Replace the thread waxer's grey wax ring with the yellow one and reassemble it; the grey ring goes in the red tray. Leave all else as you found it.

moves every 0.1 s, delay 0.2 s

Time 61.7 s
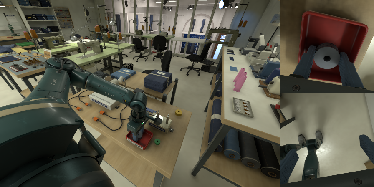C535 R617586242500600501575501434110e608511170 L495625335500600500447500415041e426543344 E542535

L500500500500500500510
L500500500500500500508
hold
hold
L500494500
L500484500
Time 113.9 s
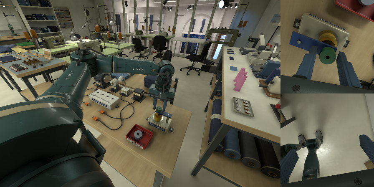C535 R617585242500600501575501434110e608511170 L521600357500600500403500526036e447538350 E542535

L500500500501442500500
L500500500500442500500
L500500500500446500500e502498500
L500500500500465500500
hold
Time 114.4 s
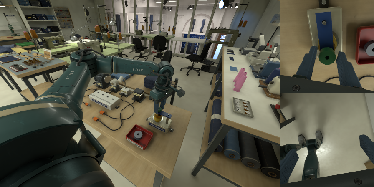C535 R617586242500600501575501434110e608511170 L521600357500600500432500427036e447538350 E542535

L500500500500498500500
hold
hold
L500500500500500500464
hold
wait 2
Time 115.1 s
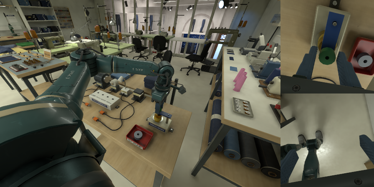C535 R617586242500600501575501434110e608511170 L521600357500600500448500414035e447537350 E542535

L500500500500504500500
L500500500500525500500
L500500500500546500500
L500500500499556500500
L500500500499558500500e500499500
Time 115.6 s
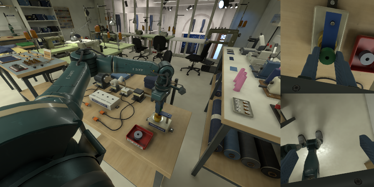C535 R617586242500600501575501434110e608511170 L521600357500600500436500423027e447538350 E542535

L500500500499558500500
L500500500499558500500
L500500500499559500500
L500500500499558500500
L500500500499558501500e501499500
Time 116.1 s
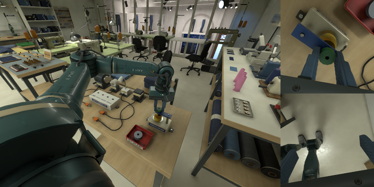C535 R617586242500600501575501434110e608511170 L521601357500600501402500520027e447539350 E542535

L501500500499558501500
L501500500499558500500
L501500500499559500500
L501500500498559500500e500499500
L501500499498558500500
